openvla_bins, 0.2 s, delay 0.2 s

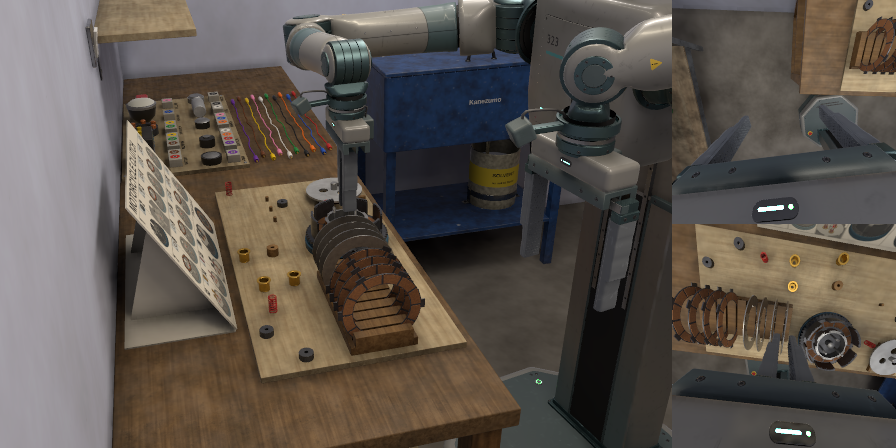R 21 -41 1321, 2 89 46, -25 -44 86, 16. L 285 59 895, 2 89 47, -41 -42 81, 128. Base. Camera 1552, -2 -89 -46

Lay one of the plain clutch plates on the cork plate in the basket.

128 133 131 128 128 128 31 128 128 128 128 128 128 255 128 128 128
